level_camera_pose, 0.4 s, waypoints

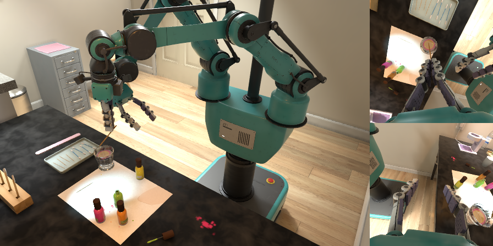R -143 531 849, 69 50 -52, -61 0 -80, 70. L -232 469 727, -6 100 5, 4 -5 100, 3. Camera 644, 0 54 84, 100 -1 0
R464633462569550448439500420070 L442617432494600505504495600003

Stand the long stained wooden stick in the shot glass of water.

L442620431494600506504495600003
